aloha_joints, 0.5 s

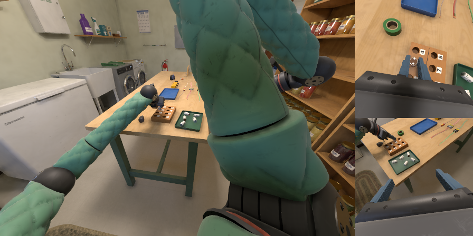R joints 141 2 83 141 85 97 -153, 305 -628 228, 80 3 -59, 12 -99 12, 110. L joints 69 -10 -64 83 -140 75 31, 761 -452 60, 46 -54 -70, -76 -65 -1, 20. Torso joints 446. Camera 119 -67 429, 64 -55 -54, -65 -76 0
[1.196, -0.167, -1.125, 1.454, -2.451, 1.309, 0.534, 0.18, 2.469, 0.033, 1.449, 2.458, 1.480, 1.693, -2.670, 1.00, 0.446]

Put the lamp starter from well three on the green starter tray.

[1.249, -0.181, -1.122, 1.512, -2.415, 1.374, 0.588, 0.13, 2.469, 0.033, 1.449, 2.458, 1.480, 1.693, -2.670, 1.00, 0.446]
